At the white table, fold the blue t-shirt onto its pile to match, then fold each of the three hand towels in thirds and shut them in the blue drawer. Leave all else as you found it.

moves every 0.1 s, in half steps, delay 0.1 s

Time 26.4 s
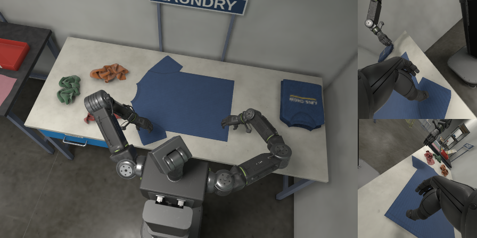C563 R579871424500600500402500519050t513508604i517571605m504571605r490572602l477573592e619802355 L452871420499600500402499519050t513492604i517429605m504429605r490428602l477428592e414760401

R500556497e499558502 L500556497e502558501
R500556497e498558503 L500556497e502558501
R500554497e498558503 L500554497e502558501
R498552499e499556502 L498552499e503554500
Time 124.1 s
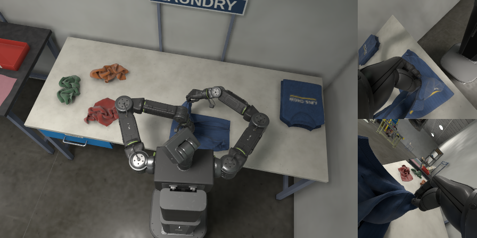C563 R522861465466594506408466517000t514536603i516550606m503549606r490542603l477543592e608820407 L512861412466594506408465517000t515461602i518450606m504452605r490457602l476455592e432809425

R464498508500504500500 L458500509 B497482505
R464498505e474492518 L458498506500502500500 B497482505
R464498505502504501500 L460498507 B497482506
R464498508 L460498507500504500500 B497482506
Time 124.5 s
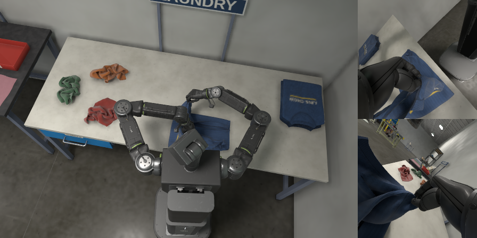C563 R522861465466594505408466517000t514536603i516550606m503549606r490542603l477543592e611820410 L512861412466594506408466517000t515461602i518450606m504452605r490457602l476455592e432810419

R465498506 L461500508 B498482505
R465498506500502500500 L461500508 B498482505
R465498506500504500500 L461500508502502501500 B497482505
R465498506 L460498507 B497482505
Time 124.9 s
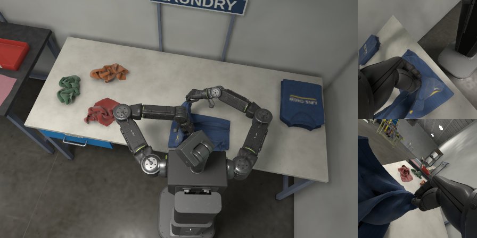C563 R521861465466594506408465516000t514536603i516550606m503549606r490542603l477543592e613819413 L512861413466594506407466517000t515461602i518450606m504452605r490457602l476455592e431811413

R465498504 L458498506502504501500 B497482505
R465498506501502498500 L460498507 B498482506
R467500508501504498500 L461500508e468500476 B498482506
R467498508 L464500508499502502500e470498477 B497483505
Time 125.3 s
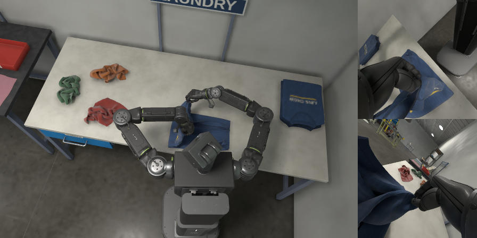C563 R521861465466594506408466516000t514536603i516550606m503549606r490542603l477543592e615819415 L511861412466594507408466516000t515461602i518450606m504452605r490457602l476455592e432811407

R468498506502504501500 L464500508e472494477 B497483505
R468498503 L464498505500502500500e474498475 B497483505
R469496504e469496512 L464496505500502500500 B498483505
R468498506500502500500 L465498506500504500500 B498484505
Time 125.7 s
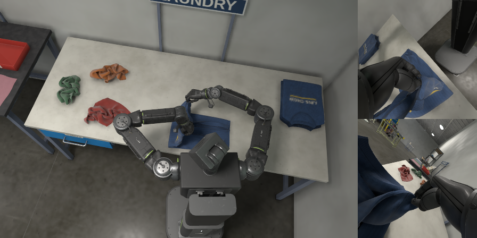C563 R520861465466594506408466517000t514536603i516550606m503549606r490542603l477543592e616818417 L511861412466594506408465516000t515461602i518450606m504452605r490457602l476455592e433811400

R470498507 L464500508 B498484505
R468500506500504500500 L464500508 B497484504
R471498506 L465498506500502500500 B497484504
R470498503 L469498504 B498485505
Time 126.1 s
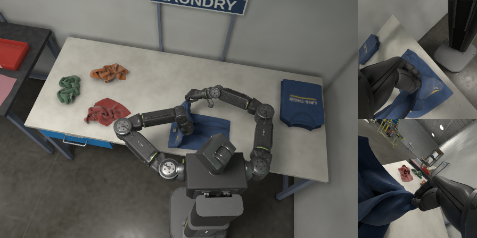C563 R520861466466594506407466516000t514536603i516550606m503549606r490542603l477543592e617817418 L511861413466594506408466517000t515461602i518450606m504452605r490457602l476455592e434811393

R472498504 L469498504 B498485505
R472500504500502500500 L470500507502502501500 B498486504
R474498505 L470498507 B498486504
R475498504 L471498506502504501500 B498486504
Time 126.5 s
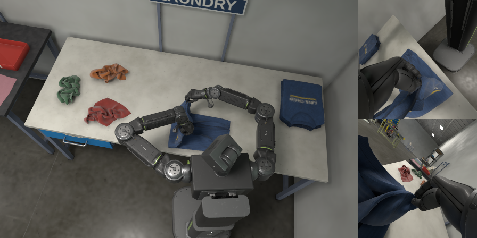C563 R520861465466594506407466516000t514536603i516550606m503549606r490542603l477543592e617817420 L511861412466594506407466516000t515461602i518450606m504452605r490457602l476455592e437811387

R475498504502504501500 L471498506 B498486504
R478498503 L474498505 B498487504
R478498503 L474498505 B498487504
R478498503500502500500 L475500504500502500500 B498488504
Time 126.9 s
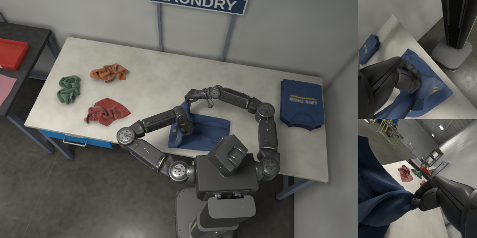C563 R520861465466594506408466516000t514536603i516550606m503549606r490542603l477543592e617817420 L510861413466594506408466516000t515461602i518450606m504452605r490457602l476455592e439812381

R478498503 L475500504 B498488504
R480498503500502500500 L475498504 B498488503
R480498503 L475498504499502502500 B498489503
R483498502 L478498503 B499490503
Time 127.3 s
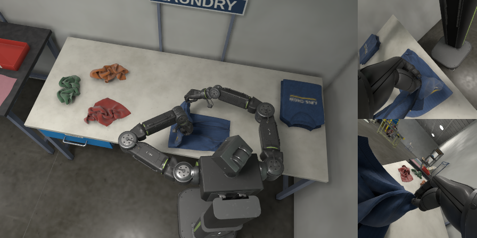C563 R519861465466594506407466516000t514536603i516550606m503549606r490542603l477543592e617817421 L510861412466594506407466516000t515461602i518450606m504452605r490457602l476455592e442812376

R480498503500502500500 L480500503 B499490503
R480498503 L480500503500502500500 B498490503
R485498504 L482498504 B498490503
R486496499502502501500 L482498501 B499491503
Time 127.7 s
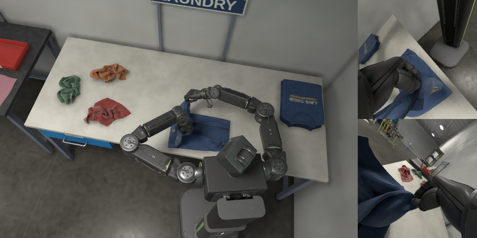C563 R519861466466594505407466516000t514536603i516550606m503549606r490542603l477543592e617818421 L510861413466594506408466516000t515461602i518450606m504452605r490457602l476455592e444812373

R487496500 L483498502 B499492502
R486498502 L485498504 B499492502
R486498502e477496500 L486498502 B499492502
R487498500500502500500e478494499 L487498500502502501500 B499493502
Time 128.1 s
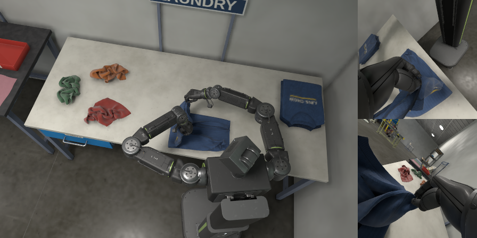C563 R519861465466594506407466516000t514536603i516550606m503549606r490542603l477543592e617818421 L510861413466594506407466516000t515461602i518450606m504452605r490457602l476455592e447813369

R492498501e484496498 L489498502 B499494502
R491498498 L489498502 B499494502
R491500498 L489500502 B499495502
R493498500 L492498501 B499495501
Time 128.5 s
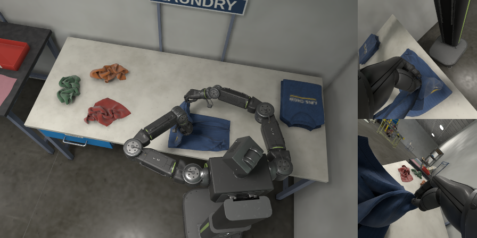C563 R519861465466594506407466516000t514536603i516550606m503549606r490542603l477543592e617817421 L509861412466594506408465516000t515461602i518450606m504452605r490457602l476455592e449813367

R494498501 L493498500 B499496501
R496498499 L493498500 B499496501
R496498499 B500497501
L496498499500502500500 B500497501
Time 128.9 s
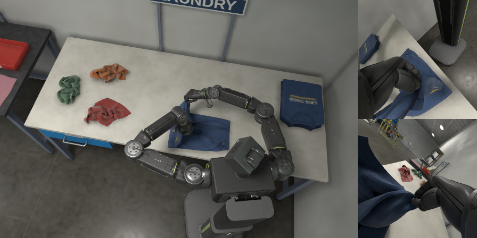C563 R519861465466594505407466516000t514536603i516550606m503549606r490542603l477543592e617817421 L509861412466594506408465516000t515461602i518450606m504452605r490457602l476455592e450813365

R498498499 L497498500
R498498499 B500498501
R500496497502502501500 L500498497
L500498497
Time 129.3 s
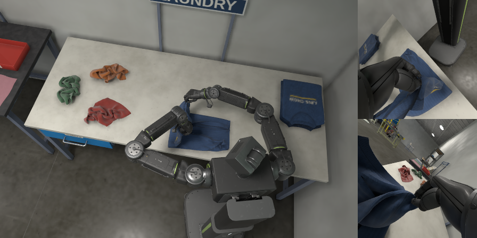C563 R518861465466594505407466516000t514536603i516550606m503549606r490542603l477543592e616818421 L509861413466594506408466516000t515461602i518450606m504452605r490457602l476455592e450813365

hold
R502498497500500500500
hold
hold
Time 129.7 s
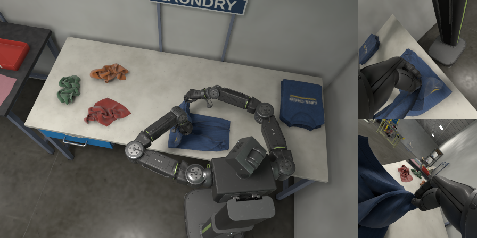C563 R518861465466594506408466516000t514536603i516550606m503549606r490542603l477543592e617817421 L509861412466594506408466516000t515461602i518450606m504452605r490457602l476455592e450813365

hold
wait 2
R514502495502500511500 L514502495502500511500
R525508496505500524500 L525508494503500522500e518484539
R536512495506500532500 L534512491506500532500e526466552
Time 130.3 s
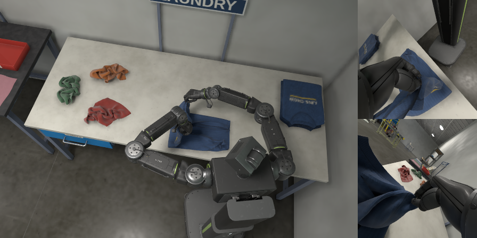C563 R518861465465594506408465516000t514536603i516550606m503549606r490542603l477543592e617818421 L509861412465594506408465516000t515461602i518450606m504452605r490457602l476455592e451813365

R541512496506500535500 L539512492506500535500e535456561
R541512496508502536500 L537512490508500536500e542450564
R539512494508502536500 L534512491508500536500e551446568
R536514495507502538500 L534512491508502536500e557446570
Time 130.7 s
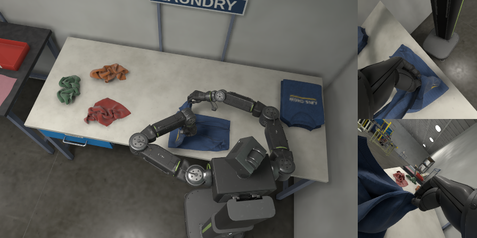C563 R524863465447584510417446515000t514537603i516550606m503549606r490542603l477543592e630832419 L514863411447584509417446515000t515461602i518450606m504452605r490457602l476455592e457805377

R538514496507500538500 L534512491508502536500e566446572
R540516497507500538500 L537514490506502535500e576446572
R541516496507500538500 L537514490506500535500e585446571
R539516494507502538500 L537514490508500536500e596446569
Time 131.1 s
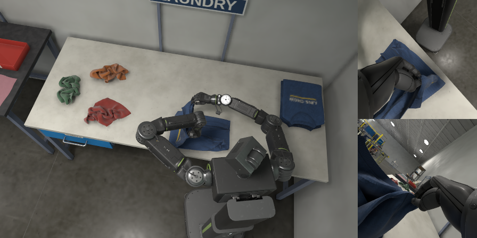C563 R529865465432572512429431512000t514537602i516550606m503549606r490542603l477543592e635848413 L519865410431572513430430513000t515461602i518450606m504452605r490457602l476455592e468796388

R538516496508502536500 L534514491508500536500e604448565
R536516495508502536500 L534514491508500536500e610452560
R536516495508500536500 L533514490508500536500e619458554
R536516495507500538500 L534514491506500535500e624462548
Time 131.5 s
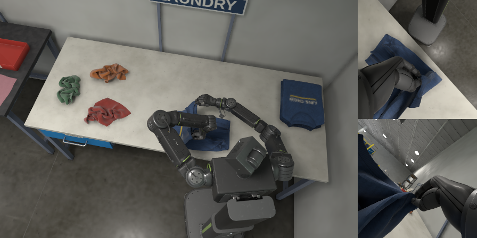C563 R534867464419557515444418510000t515537602i516550606m503549606r490542603l477543592e635862404 L524867410419556515445417510000t515461601i518450606m504452605r490457602l476455592e485788398

R535516496507500538500 L533514492506500535500e627468540
R535516496507502538500 L533514492506502535500e630474532
R534518495507502538500 L533516490508502536500e632484526
R535518494507502538500 L533516490509502534500e637488517
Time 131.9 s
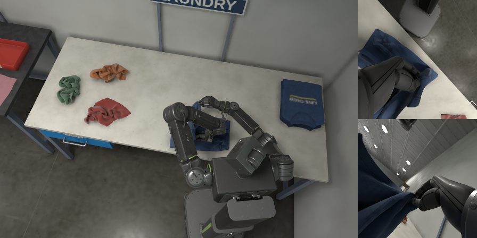C563 R540869464409539517462408507000t515537602i516551606m503549606r490542603l477543592e631870397 L529869409409538517463408508000t515461601i518450606m504452605r490457602l476455592e506784405

R532516494506502535500 L532516491508500533500e633494509
R524510495504502525500 L522510494505500524500e596496502
R512504497502500514500
hold
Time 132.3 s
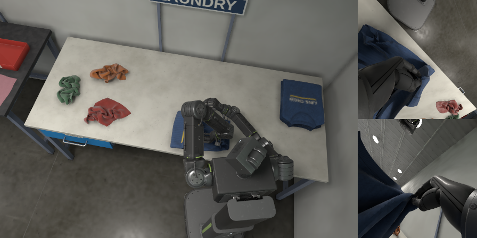C563 R544871464404523519478403505000t515538602i516551606m503549606r490542603l477543592e627873394 L533871408404522518478403504000t515461601i518450606m504452605r490457602l476455592e521783406

L500500497
hold
hold
hold
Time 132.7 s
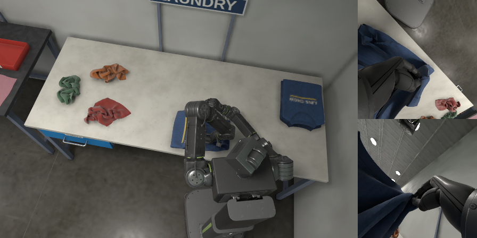C563 R545871464404520519480402504000t515538602i516551606m503549606r490542603l477543592e627873394 L534871408404521519480402504000t515461601i518450606m504452605r490457602l476455592e524783406

hold
hold
R514504495 L514504495
R528510493501500498500 L529510494
R542516491 L542516491501500498500
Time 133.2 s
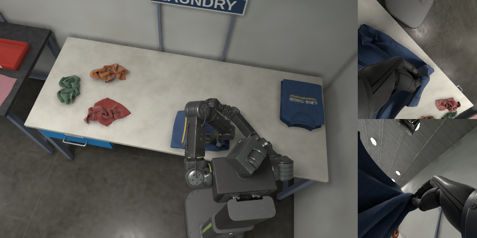C563 R545871464404520518480402504000t515538602i516551606m503549606r490542603l477543592e627873394 L534871408404521519480402504000t515461601i518450606m504452605r490457602l476455592e524783406

R547518490 L547518490e541520506
R547520490 L546518492e542520504
R546518489498500499500 L546518492500500497500e544520501
R546518489 L546520492e542522501
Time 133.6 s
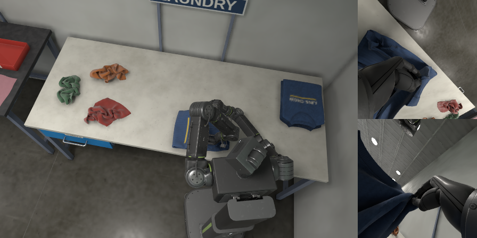C563 R552874463404521519479402504000t515538602i516551606m503549606r490542603l477543592e631875392 L541874407404521519479402504000t515461601i518450606m504452605r490457602l476455592e530786407

R546518489500500497500 L546520492e540522500
R546520489e516508485 L546522492500500497500
R544524491500500497500e509510484 L546524492
R544526491500500497500e503512482 L546526492499500494500
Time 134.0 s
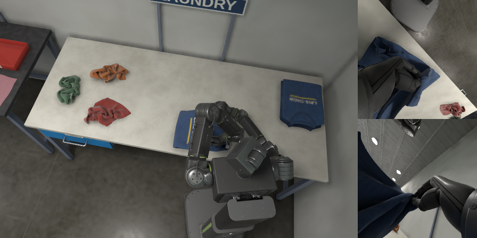C563 R559877462404522519478403504000t515538602i516551606m503549606r490541603l477543592e636876389 L548877406404522518478402504000t515461601i518450606m504452605r490457602l476455592e537789407

R544528491499500494500e508508486 L544528491
R544528491e513506490 L544530491499502494500
R542528491 L543528492
R530520493500500497500 L532520494
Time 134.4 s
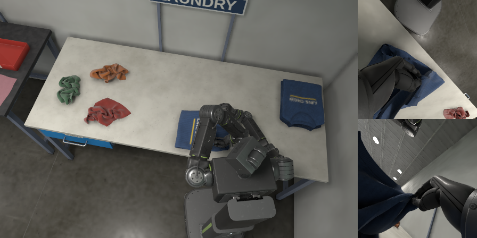C563 R567882461405524519476403505000t515538602i516551606m503549606r490541603l477543592e637878386 L556882405405524518476403505000t515461601i518450606m504452605r490457602l476455592e543794407

L516510495500500497500
R505502496
L498500499
hold
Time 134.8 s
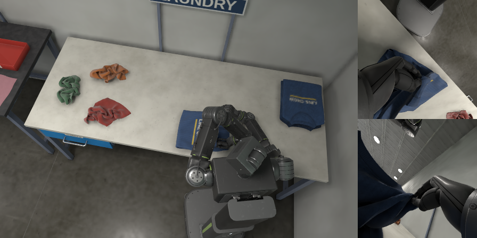C563 R571885460405525519475403505000t515538602i516551606m503549606r490541603l477543592e639878385 L560885404405525518475403505000t515461601i518450606m504452605r490457602l476455592e546797407

hold
hold
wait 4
R500498497t501515493i501484494 Lt500488494i499513495
R502498497t500508497i501489496m500495497r500503500l500503500 L500500497t499495498i499509497m500503498r500497500l500498500
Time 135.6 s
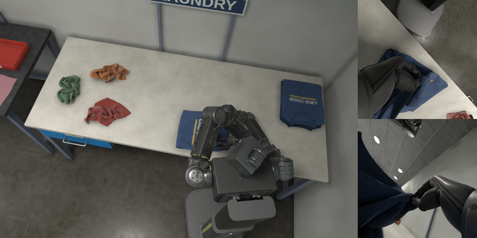C563 R571885460405526519475403505000t515538602i516551606m503549606r490541603l477543592e639878385 L560885405405526518475403505000t515461601i518450606m504452605r490457602l476455592e545797407

Rt498496501i501497498m500500499r500507500l499507500 L502500497t498506502i500502499m500499500r500493500l499494500
R502498497t497492502i500499499m500501499r500509500l500510500 Lt498511503i500500499m500498500r500493500l501494500
R502498497t498487501i500506499m500507499r500511500l500510500 L502498497t498516503i500495500m500494500r500491500l501493500
R502498497t498492501i500503500m500503500r500504500l501504500 L502498497t499509502i500497500m500497500r500497500l501496500
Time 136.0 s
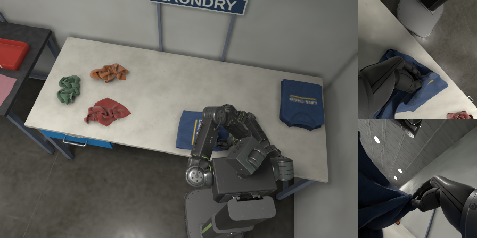C563 R571885460405526519475403505004t514533604i518549605m503549605r490548602l476549592e640878385 L561885405405526518475403505003t513466603i518451605m504450605r490451602l476450592e546797407

R502500497t500492500i500507500m500506500r500506500l500507500 L502498497t500509500i500493500m500494500r500493500l500492500
R502498497t500497500i500503500m500503500r500503500l500504500 L502498497t500502500i500498500m500499500r500498500l500497500
R508498496t500494500i500507500m500507500r500508500l500508500 L508500496t500506500i500493500m500494500r500493500l500493500
R512498494500500497500t500498500i500502500m500503500r500503500l500503500 L514500495500500497500t500502500i500498500m500498500r500498500l500497500
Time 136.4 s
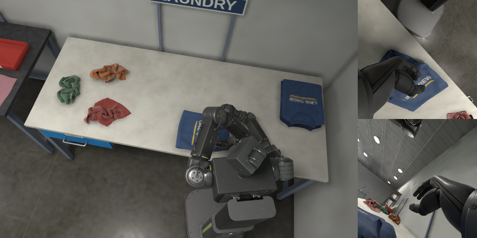C563 R572885460405526519475403505020t512523604i518556605m503555605r490555602l477558592e640878385 L561885404405526518475403505020t512477604i518444605m504445605r490444602l477443592e546797407

R516498495t500494500i500506500m500506500r500506500l500506500 L516500495t500506500i500494500m500493500r500493500l500493500
R518498493499500494500t500498500i500502500m500502500r500502500l500502500 L518498493501500496500t500502500i500499500m500498500r500498500l500498500
R518498493t500493500i500506500m500506500r500506500l500506500 L518498493501500496500t500506500i500494500m500494500r500494500l500494500
R520498493499498494500t500497500i500502500m500502500r500502500l500502500 L520498493499500494500t500502500i500498500m500498500r500499500l500499500
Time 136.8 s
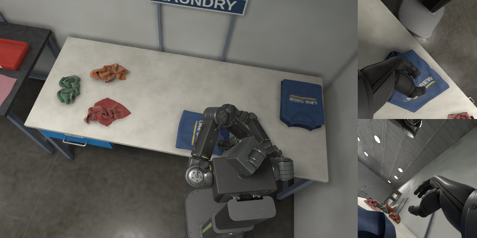C563 R574885459406527519474404505031t512518604i518561605m503561605r490562603l477563592e642878384 L564885404405527518474404505030t512482605i518439605m504439605r490438602l477437592e547798406

R534494491498498489500t500494500i500505500m500505500r500505500l500505499 L534494491497500488500t500506500i500494500m500494500r500494500l500495500
R550490487496500482500t500498500i500502500m500502500r500502500l500502499 L550492487496500482500t500502500i500499500m500499500r500498500l500499500
R562488484495500476500t500496500i500505500m500505500r500505500l500504500e576482482 L561488485495500476500t500505500i500495500m500495500r500495500l500495500
R568486483495500474500i500502500m500502500r500502500l500502500 L566488482495500474500t500502500i500498500m500498500r500499500l500498500e494514505
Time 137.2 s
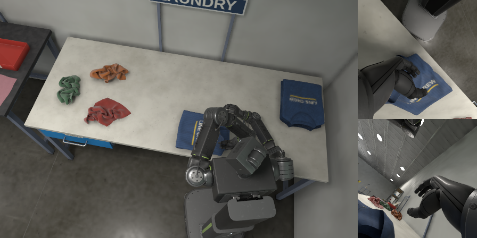C563 R579884458407532518468405506040t512513604i518566605m503566605r490566603l477568592e647878383 L569884403407532518468405506040t512487605i518435605m504434605r490434602l477433592e548798406

R568486483495500474500t501496500i500504500m500504500r500504500l500504500 L568486483495500474500t500505500i500495500m500495500r500496500l500495500e492518507
R565484483495500474500i500502500m500502500r500502500l500502500 L564486485496500472500t501502500i500498500m500498500r500498500l500498500e488522509
R548480486493500470500t500496500i500504500m500504500r500504500l501502500 L548480489495498466500t501505500i500496500m500496500r500495500l500496500e470512513
R530474487492500464500t500498500i500502500m500502500r500502500l500501500 L530476493496498462500t500502500i500498500m500498500r500497500l500498500e443510520
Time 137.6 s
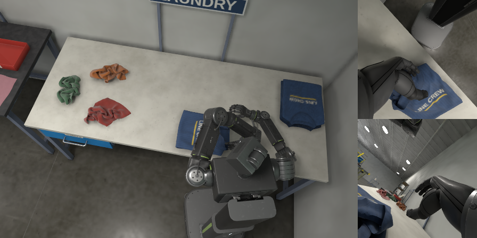C563 R591883456413546517455411509048t513509604i518569605m503570605r489570603l476572592e660873379 L580883401413546517455411509048t512491605i518430605m504430605r490430602l477428592e547800407

R514470491493500460500t500496500i500504500m500504500r500504500l500504500 L515470496494496458500t500505500i500496500m500496500r500495500l500497499e421518526
R509468492492500457500t500498500i500502500m500502500r500502500l500503500 L508470499495496456500t500503500r500498500e411528526
R506468492492498457500t500495500i500505500m500504500r500505500l500503499 L506468499495494456500t500505500i500495500m500496500r500496500l500496499e409532522
R506470492491498458500t500498500i500502500m500502500r500502500 L506470499495494456500t500503500i500497500e410538517
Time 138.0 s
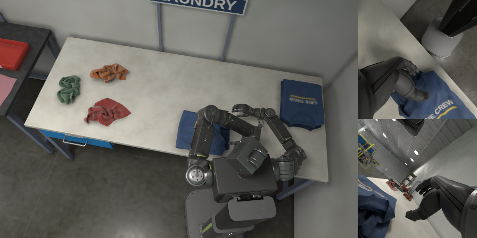C563 R595879455425564515437423512055t513506604i518573605m503573605r489574603l477576591e671866380 L585879400424564514437423510056t513495605i518427605m504426605r490426602l477425591e537803410

R506468492491500458500t500495500i500504500m500505500r500504499l500503499 L506470499495494456500t500504500i500496500m500496500r500496500l500497499e417520511
R506468492491500458500t500498500i500502500m500502500r500502499 L506470499495496456500r500497500l500498499e425496504
R504470491492500457500t500495500i500504500m500504500r500505500l500506498 L504472501495496456500t500504500i500496500m500496500r500496500l500497499e428486499
R506470492491500458500i500503500 L506472499497496458500e430492497
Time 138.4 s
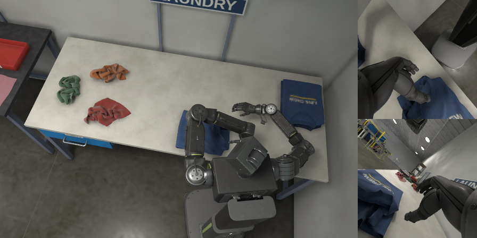C563 R597876454442580511421440515064t513501604i518577605m503578605r489578602l477578591e678855384 L587875400442581511420441510064t513499605i518422605m504422605r490422603l477421590e523806412

R505478494493500470500 L503480500497496470500
R504486495496500482500 L500488497
hold
L500498497500500497500
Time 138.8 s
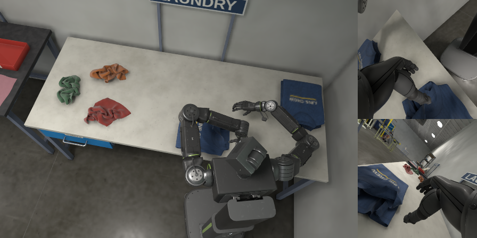C563 R598872453458590508412457517070t513498604i518580605m503580605r489581602l477580590e681847388 L588872400457590508410457509070t513502605i518419605m503420605r489419603l476418589e515805412

hold
hold
hold
hold
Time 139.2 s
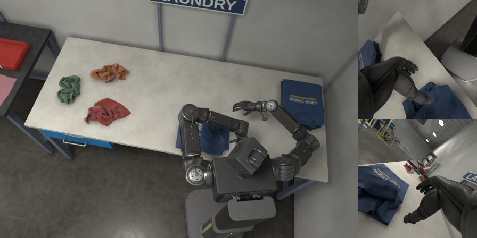C563 R599872453458591508411458517070t513498604i518580605m503580605r489581602l477580590e681847388 L588872400458591508410458509070t513502605i518419605m503420605r489419603l477418589e514805412

hold
L497500498
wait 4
R475506496498500486500t500503500i500499500m500499500r500497500l500499500
R454514495495500474500t500510501i500495500m500497500r500495500l500497501
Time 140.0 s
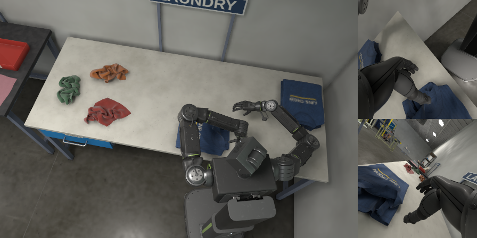C563 R599872453458591508411458517070t513498604i518580605m503580605r489581602l477580590e681847388 L588872400458591508410458509070t513502605i518419605m503420605r489419603l477418589e514805412

R435520494493500462500t500505500m500496500r500496500
R429522495492500457500t500505500m500498500r500495500l499498501
R426522495491500456500t500499499i500498500m500498500r500499500
R428522493492500454500t500501500r500495500l499498500
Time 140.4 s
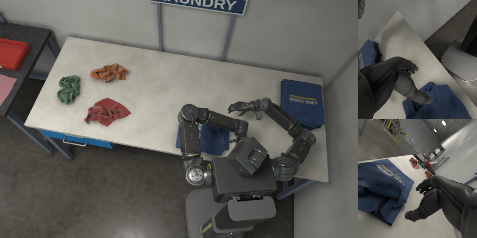C563 R591875452474596504405473518059t513505605i518575605m503577605r489576602l478575592e676845395 L588872400458591508410458509070t513502605i518419605m503420605r489419603l477418589e514805411

R428522493492500457500t500509500i500494500m500496500
R428522493493500455500t500505500i500495500m500495500r500496500l500497500
R426522495493500455500t500504500i500495500m500495500r500496500l500498500e406476562
R426524495493502455500t500503500i500495500m500495500r500495500l500496500e401464563
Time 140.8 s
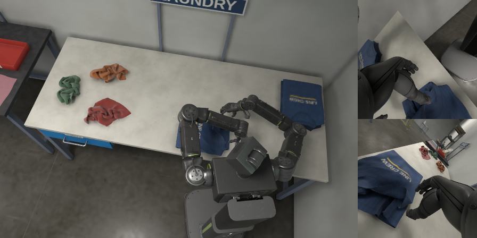C563 R581880451498600500402498518049t513510605i518570605m503573605r489571602l477572592e664843405 L588872400458591508410458509070t513502605i518419605m503420605r489419603l477418589e514805412

R428524493492500457500m500495500e396454559
R428526493492500457500t500504500i500495500m500495500r500495500l500496500e389450555
R429526495492500457500t500503500m500495500l500497500e380448547
R432526494492500457500t500505500i500497500m500499500e378452536
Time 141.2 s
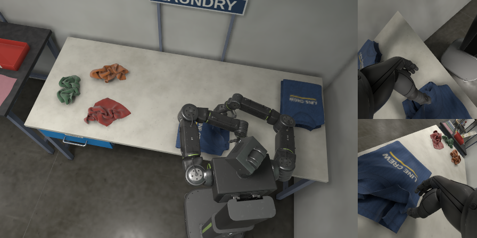C563 R569885450525597494405526518039t513514605i518564605m503566605r489565602l477567592e643835417 L588872400458591508410458509070t513502605i518419605m503420605r489419603l477418589e514805412

R450532493496500465500t501512498i500494499m500497500e399462525
R472542491498500476500t500502500i500498500m500499500e429474515
R490550490499500484500t500497500i500502500e458484506
R499552492498500489500e468492503
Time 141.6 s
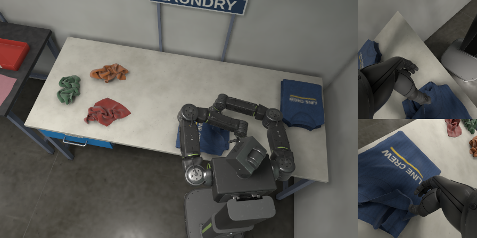C563 R562889450542590492411543517028t513522604i518560605m503563605r489564602l477565592e631830419 L588872400459591508410458509070t513502605i518419605m503420605r489419603l477418589e514805412

R500554490499500492500i500502500e472500501
R499552492499500492500e475514496
R499538492e478512499
Re490512497
